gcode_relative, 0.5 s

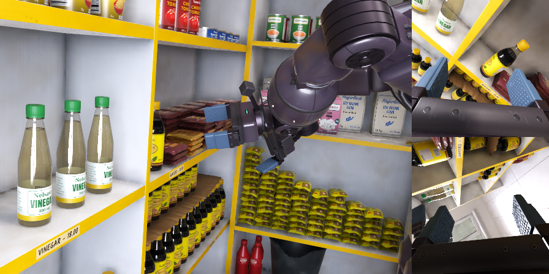R 660 117 762, 61 60 -51, -34 -38 -86, 94. L 734 319 850, 94 25 -23, 33 -84 43, 94. Camera 443 1261 1012, 30 -94 -18, -95 -32 8

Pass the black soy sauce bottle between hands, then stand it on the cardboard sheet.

T1 G91 G1 X-4.0 Y4.1 Z-23.3 A-9.8 B-14.0 C11.7 S94.0
T2 G91 G1 X19.9 Y-19.1 Z-14.1 A12.5 B0.6 C-15.1 S94.0
